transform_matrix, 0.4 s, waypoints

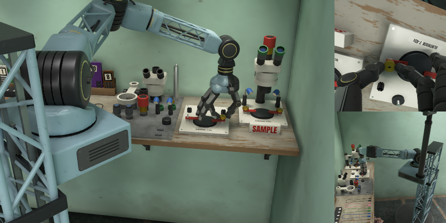R 805 95 56, 0 0 -100, -79 62 0, 20, tips 0 -24 176, 30 95 177, 0 19 178, -30 94 176. Base. Camera -305 -753 717, 62 66 -43, 73 -69 -1
matrix: -0.619 -0.786 -0.001 0.805 -0.786 0.619 0.002 0.095 -0.001 0.002 -1.000 0.056; gripper: 0.020; thumb: 0.000 -0.024 0.176; index: 0.030 0.095 0.177; middle: 0.000 0.019 0.178; ring: -0.030 0.094 0.176
base: 0.000 0.000 0.000

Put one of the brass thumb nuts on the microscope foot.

matrix: -0.978 -0.210 -0.005 0.804 -0.210 0.978 0.004 0.095 0.004 0.005 -1.000 0.055; gripper: 0.006; thumb: 0.000 -0.015 0.173; middle: 0.000 0.007 0.174
